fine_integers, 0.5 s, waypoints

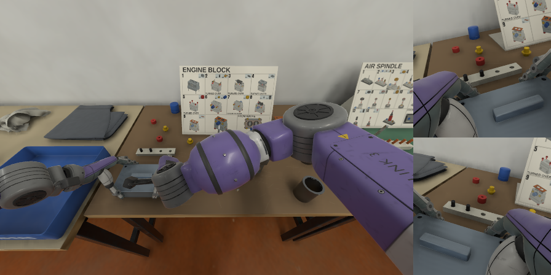R 419 161 831, 0 42 -91, 100 0 0, 96, tips 16 -13 122, 21 110 122, 4 109 123, -12 105 121. L 417 268 830, 0 -42 -91, -100 0 1, 96, tips 15 11 123, 21 -108 123, 4 -104 125, -13 -104 122. Base. Head 0 45. Camera 183 0 1264, 71 0 -71, 0 -100 0
41866,16085,83108,-19849,-19857,-4351,9600,1553,-1308,12180,2093,11027,12231,405,10909,12268,-1218,10466,12122,41676,26842,83048,19822,-19709,4342,9600,1499,1071,12271,2123,-10780,12322,412,-10432,12491,-1286,-10428,12177,0,0,0,0,7847

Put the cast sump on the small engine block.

41750,16185,85488,-19776,-19883,-4322,8377,1475,346,12558,2105,9768,12609,405,10489,12470,-1221,10075,12222,41773,26861,85696,19834,-19743,4362,8658,1471,-873,12603,2053,-9441,12650,464,-10084,12502,-1227,-10131,12249,1,-1,0,0,7830
